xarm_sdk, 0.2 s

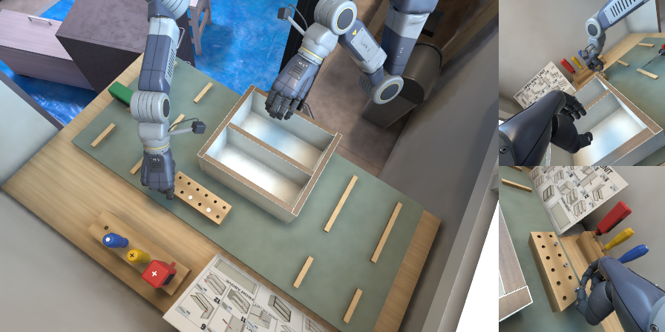R 680 -77 85, 0 1 -100, 86 51 1, 0, tips 18 37 105, 19 55 107, 6 44 63, -10 41 57, -22 41 51. L 384 71 212, 14 -2 -99, -98 12 -14, 34, tips 15 -22 124, 21 -71 125, 4 -71 125, -12 -71 122, -28 -74 109. Base. Camera 798 170 840, -34 -12 -93, -49 87 7
right.set_servo_cartesian([679.9, -76.7, 85.3, 179.7, -0.1, 120.7])
right.set_gripper_position(0)
right.move_thumb(17.7, 36.8, 105.4)
right.move_index(19.5, 55.1, 106.6)
right.move_middle(6.4, 44.5, 63.1)
right.move_ring(-10.1, 41.2, 56.9)
right.move_little(-21.6, 40.9, 51.5)
left.set_servo_cartesian([383.8, 71.1, 211.8, -171.7, 0.1, -97.1])
left.set_gripper_position(299)
left.move_thumb(14.7, -22.2, 124.3)
left.move_index(20.9, -70.6, 125.2)
left.move_middle(4.0, -71.4, 124.9)
left.move_ring(-12.5, -71.3, 121.7)
left.move_little(-27.6, -73.7, 109.2)
base.move(0.0, 0.0, 0.0)

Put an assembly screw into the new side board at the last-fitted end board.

right.set_servo_cartesian([679.8, -77.8, 100.4, 179.8, -0.2, 120.7])
right.set_gripper_position(5)
right.move_thumb(17.6, 39.3, 104.0)
right.move_index(19.7, 53.1, 105.4)
right.move_middle(6.4, 44.5, 63.3)
right.move_ring(-10.1, 42.2, 55.9)
right.move_little(-21.5, 41.6, 50.7)
left.set_servo_cartesian([383.8, 71.2, 211.7, -171.7, 0.1, -97.1])
left.move_thumb(14.5, -22.2, 123.6)
left.move_index(20.9, -70.8, 125.2)
left.move_middle(4.1, -71.4, 124.9)
left.move_little(-27.5, -74.0, 109.1)
base.move(0.1, 0.0, 0.0)
